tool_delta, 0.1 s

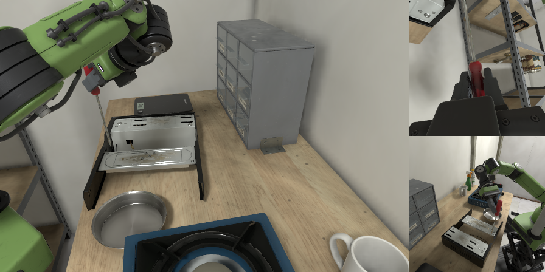R -256 222 590, -72 56 40, -48 0 -88, 24. Camera 1335, -1 54 84, 100 2 0

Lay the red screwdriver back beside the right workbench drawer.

R500500500500500500476
